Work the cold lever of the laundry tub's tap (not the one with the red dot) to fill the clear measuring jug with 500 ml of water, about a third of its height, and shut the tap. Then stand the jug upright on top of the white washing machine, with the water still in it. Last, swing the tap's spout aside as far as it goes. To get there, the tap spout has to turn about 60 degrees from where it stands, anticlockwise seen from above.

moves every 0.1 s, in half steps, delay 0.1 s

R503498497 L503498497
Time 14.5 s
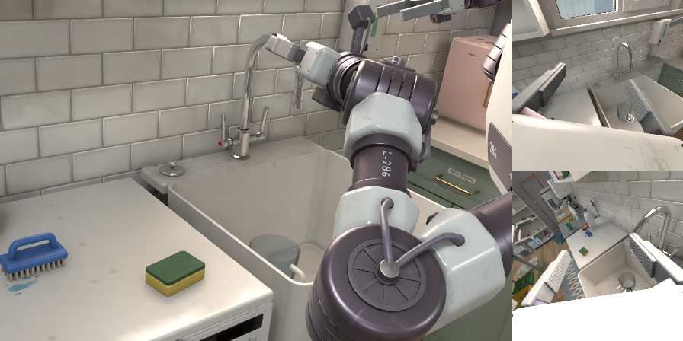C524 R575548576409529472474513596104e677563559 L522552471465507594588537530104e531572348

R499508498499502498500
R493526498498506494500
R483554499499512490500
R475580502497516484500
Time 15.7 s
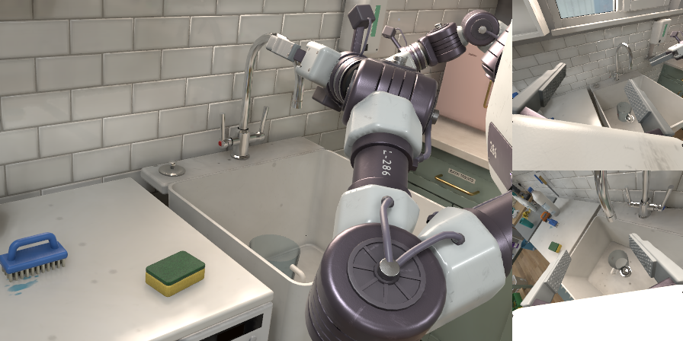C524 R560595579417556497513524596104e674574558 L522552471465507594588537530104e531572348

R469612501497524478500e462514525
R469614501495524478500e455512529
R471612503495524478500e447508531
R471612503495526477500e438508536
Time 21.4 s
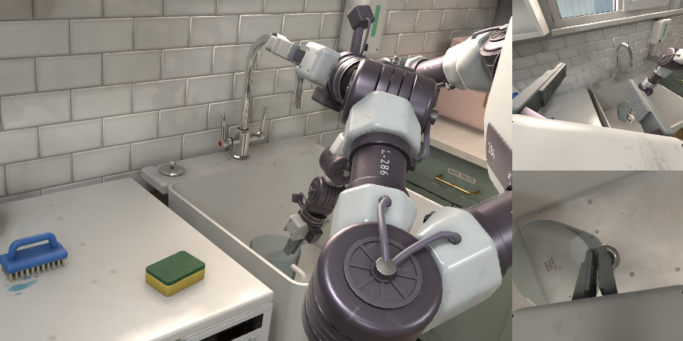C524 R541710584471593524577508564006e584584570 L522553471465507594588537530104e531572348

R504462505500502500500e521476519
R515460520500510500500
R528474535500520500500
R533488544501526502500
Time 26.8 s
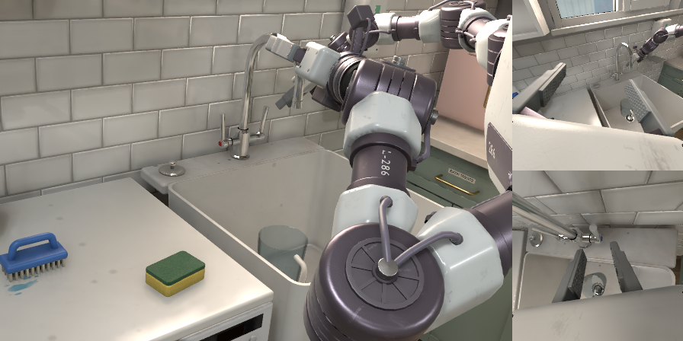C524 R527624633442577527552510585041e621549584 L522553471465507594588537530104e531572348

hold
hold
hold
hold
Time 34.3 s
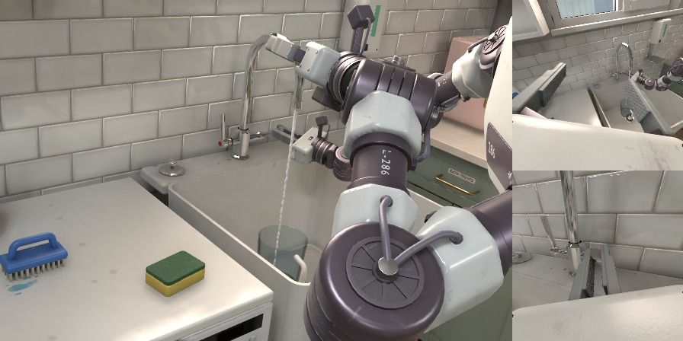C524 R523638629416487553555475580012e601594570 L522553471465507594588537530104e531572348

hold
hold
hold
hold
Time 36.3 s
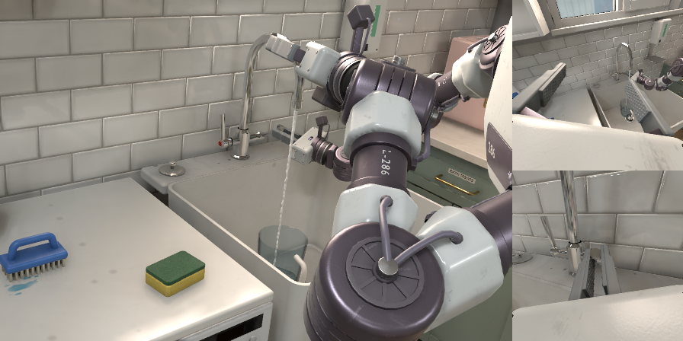C524 R523638629416487553555475580012e601594570 L522553471465507594588537530104e531572348

hold
hold
hold
hold
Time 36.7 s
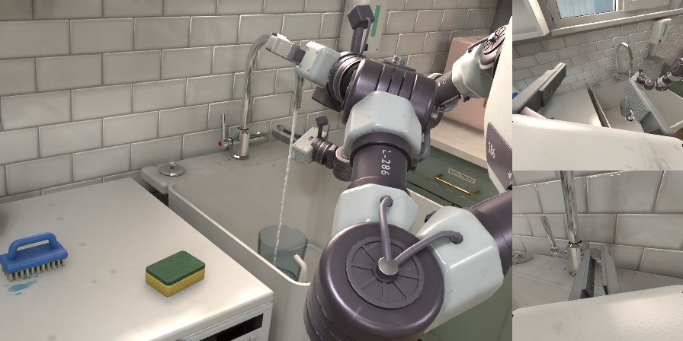C524 R523638629416487553555475580012e601594570 L522553471465507594588537530104e531572348

hold
hold
hold
hold
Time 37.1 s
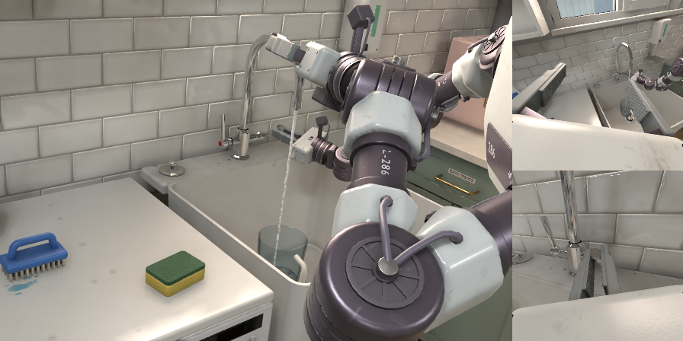C524 R523638629416487553555475580012e601594570 L522553471465507594588537530104e531572348

hold
hold
hold
hold
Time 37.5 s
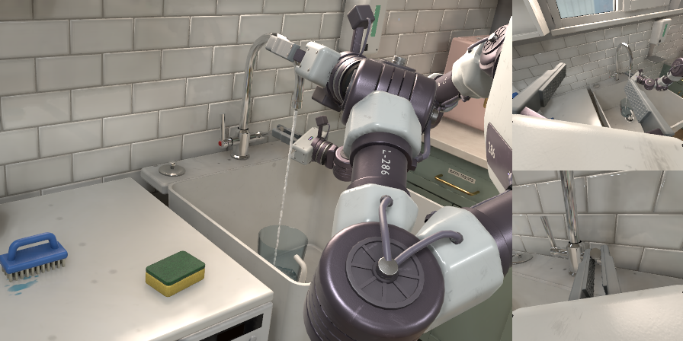C524 R523638629416487553555475580012e601594570 L522553471465507594588537530104e531572348

hold
hold
hold
hold
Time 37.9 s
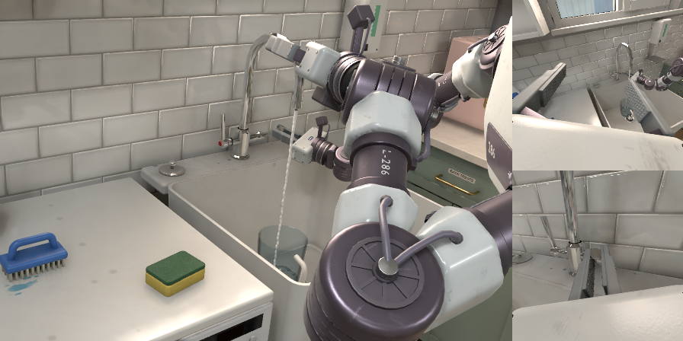C524 R523638629416487553555475580012e601594570 L522553471465507594588537530104e531572348

hold
hold
hold
hold
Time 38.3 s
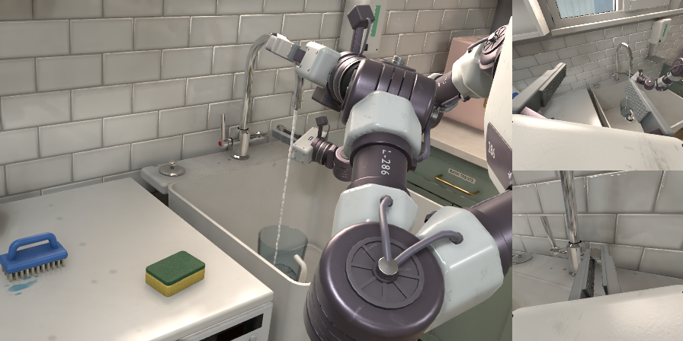C524 R523638629416487553555476580012e601594570 L522553471465507594588537530104e531572348

hold
hold
hold
hold
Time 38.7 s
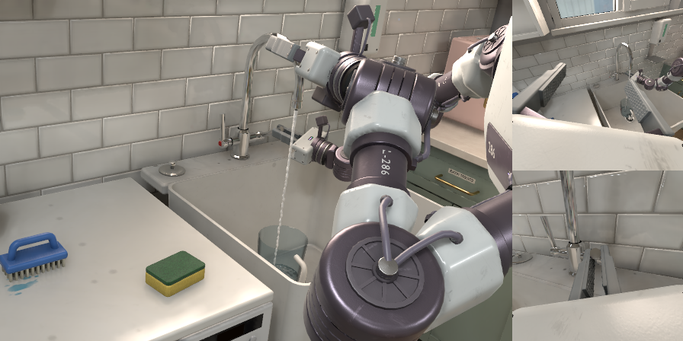C524 R523638629416487553555476580012e601594570 L522553471465507594588537530104e531572348

hold
hold
hold
hold
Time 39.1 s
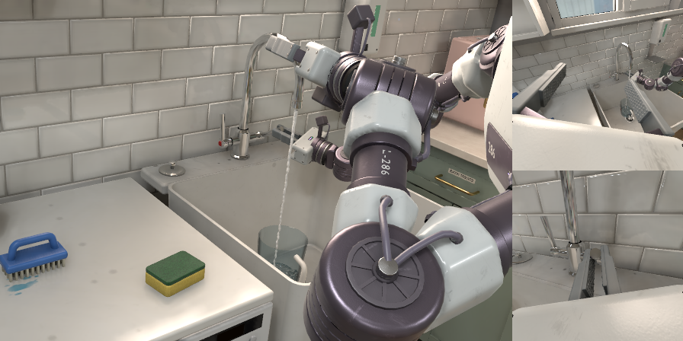C524 R523638629416487553555476580012e601594570 L522553471465507594588537530104e531572348

hold
hold
hold
hold
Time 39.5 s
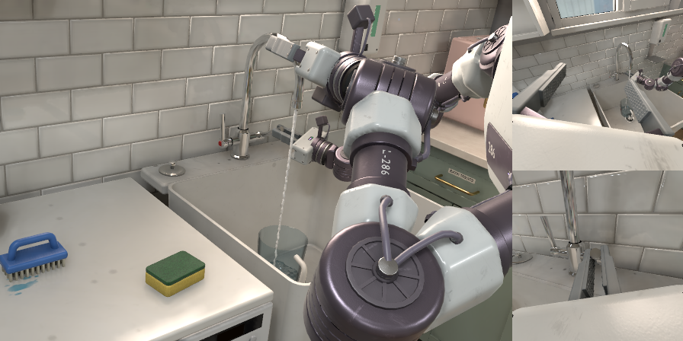C524 R523638629416487553555476580012e601594570 L522553471465507594588537530104e531572348

hold
hold
hold
hold
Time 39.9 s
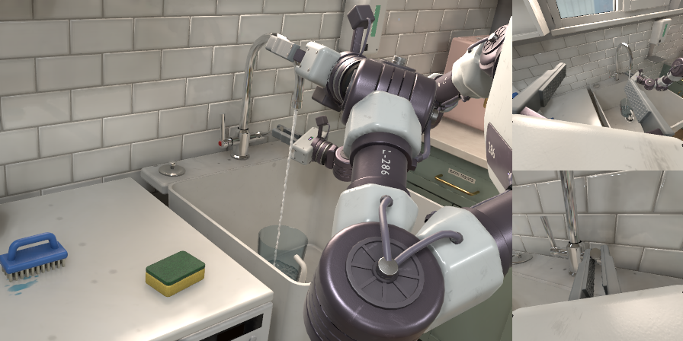C524 R523638629416487553555476580012e601594570 L522553471465507594588537530104e531572348

hold
hold
hold
R503498495501502497500
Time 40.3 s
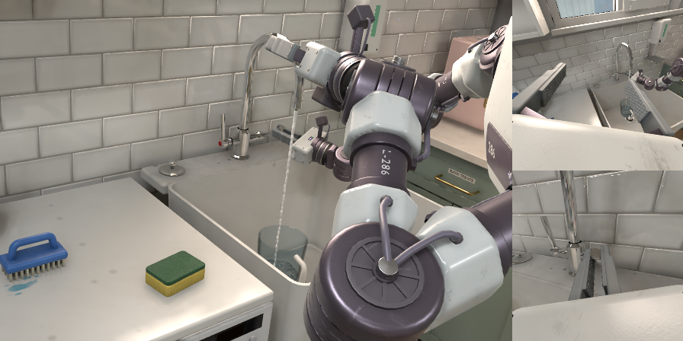C524 R523638629416487553555476580012e601594570 L522553471465507594588537530104e531572348

R499496498495502491500
R499492503487502485500
R494488506476502478500
R492486509473502473500
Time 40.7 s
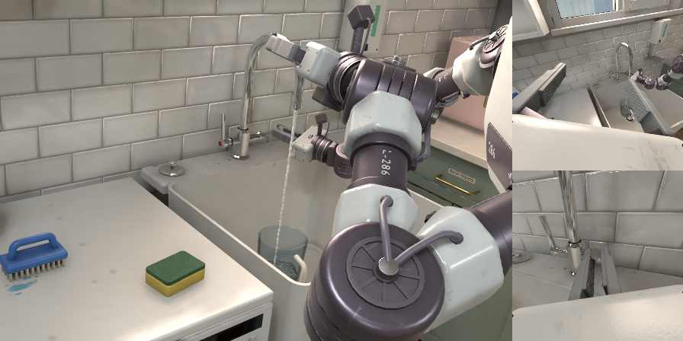C524 R522638629416493554554477581012e602589573 L522552471465507594588537530104e531572348

R490486509470502472500
R491488511471502474500
R491490511471500474500
R489490512471500474500
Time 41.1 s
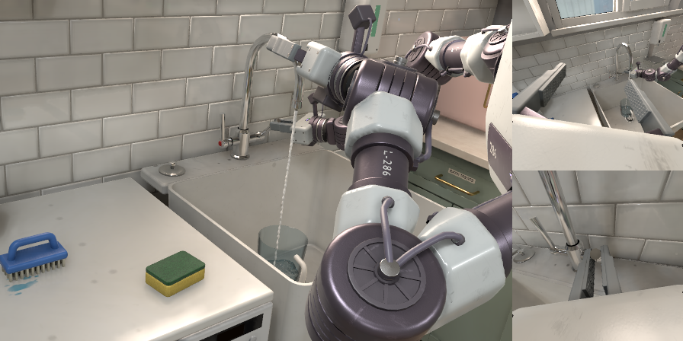C524 R521636632418521553551486585012e608567582 L522552471465507594588537530104e531572348

R489492512471500474500
R489494512471500474500
R489496512471500474500
R489498512471500474500
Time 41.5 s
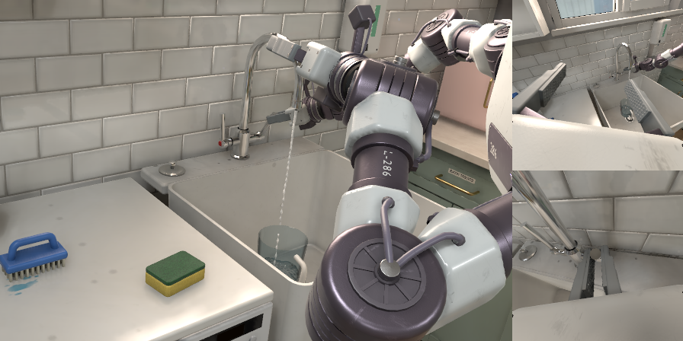C524 R518635634424547545549496587012e615557584 L522552471465507594588537530104e531572348

R489500512471500474500
R487500512471500474500
R487502512471502474500
R489504512474502477500
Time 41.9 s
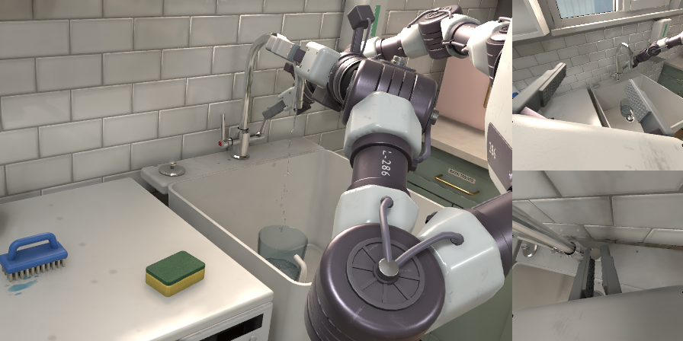C524 R516635637435570531549507587012e610555584 L522552471465507594588537530104e531572348

R492502507483502486500
hold
hold
R497500503
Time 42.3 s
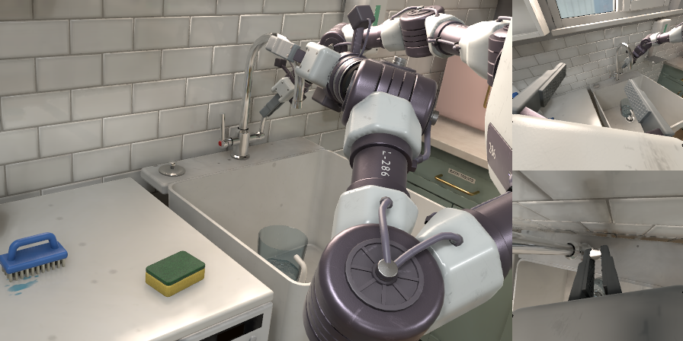C524 R515635638444580522550512586012e599555582 L522552471465507594588537530104e531572348

hold
R499498498500500500500
hold
hold
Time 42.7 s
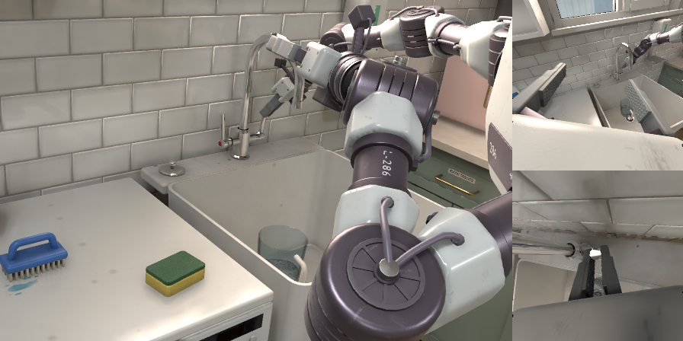C524 R515635638444580522550512586012e599555582 L522552471465507594588537530104e531572348

hold
R503496497
hold
hold
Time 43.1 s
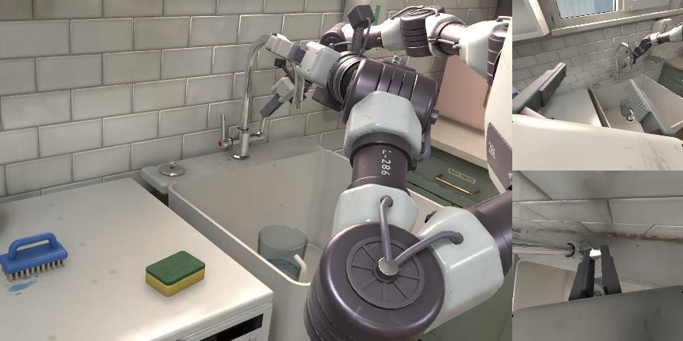C524 R515635638444580522550512586012e600555582 L522553471465507594588537530104e531572348

R501496496
R503496497
hold
hold
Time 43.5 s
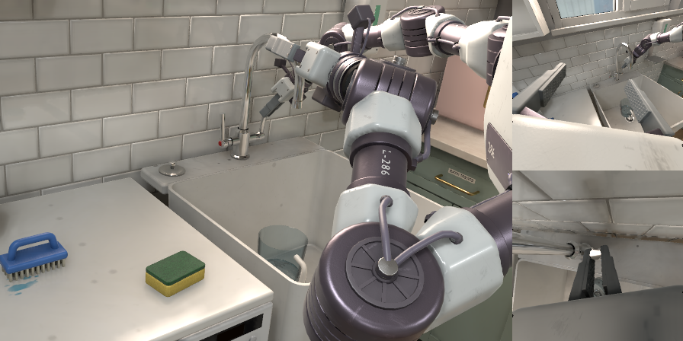C524 R515635638444580522550512586012e600555582 L522552471465507594588537530104e531572348

hold
R503496497500500500523
hold
hold
